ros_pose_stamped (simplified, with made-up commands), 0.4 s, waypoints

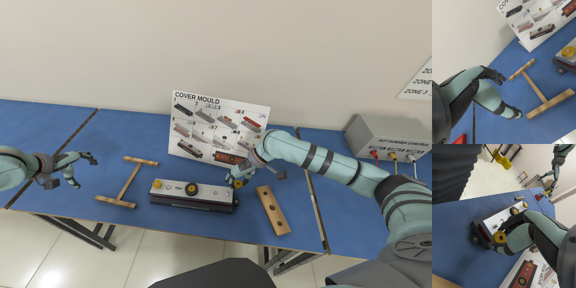R 379 -188 99, -1 -1 -100, 12 99 -1, 25, tips 13 19 104, 20 56 105, 5 56 105. L 500 274 171, 1 -6 -100, -92 39 -4, 70, tips 13 2 104, 20 -81 105, 5 -81 106. Base. Head -16 45. Camera 99 -22 649, 64 -19 -74, -27 -96 2
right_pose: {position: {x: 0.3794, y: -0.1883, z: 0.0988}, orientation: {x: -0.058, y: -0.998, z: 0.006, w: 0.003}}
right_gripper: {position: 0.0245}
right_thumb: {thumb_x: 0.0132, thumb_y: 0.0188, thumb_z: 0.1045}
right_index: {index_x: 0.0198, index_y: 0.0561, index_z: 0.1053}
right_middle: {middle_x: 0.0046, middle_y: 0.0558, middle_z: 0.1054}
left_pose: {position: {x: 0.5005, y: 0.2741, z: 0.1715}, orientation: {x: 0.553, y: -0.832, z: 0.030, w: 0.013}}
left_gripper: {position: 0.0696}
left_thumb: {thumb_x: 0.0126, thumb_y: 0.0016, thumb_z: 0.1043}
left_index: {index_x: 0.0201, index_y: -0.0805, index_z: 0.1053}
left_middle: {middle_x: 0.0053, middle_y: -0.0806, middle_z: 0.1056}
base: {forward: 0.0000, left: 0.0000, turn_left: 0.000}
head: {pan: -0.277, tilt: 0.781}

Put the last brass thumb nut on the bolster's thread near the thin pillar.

right_pose: {position: {x: 0.3722, y: -0.1485, z: 0.0956}, orientation: {x: 0.001, y: -1.000, z: 0.005, w: 0.007}}
right_gripper: {position: 0.0099}
right_thumb: {thumb_x: 0.0139, thumb_y: 0.0299, thumb_z: 0.1023}
right_index: {index_x: 0.0190, index_y: 0.0498, index_z: 0.1044}
right_middle: {middle_x: 0.0046, middle_y: 0.0515, middle_z: 0.1040}
left_pose: {position: {x: 0.5002, y: 0.2741, z: 0.1716}, orientation: {x: 0.553, y: -0.832, z: 0.030, w: 0.013}}
left_thumb: {thumb_x: 0.0125, thumb_y: 0.0016, thumb_z: 0.1043}
left_index: {index_x: 0.0200, index_y: -0.0813, index_z: 0.1052}
left_middle: {middle_x: 0.0052, middle_y: -0.0810, middle_z: 0.1055}
base: {forward: 0.0002, left: 0.0000, turn_left: 0.000}
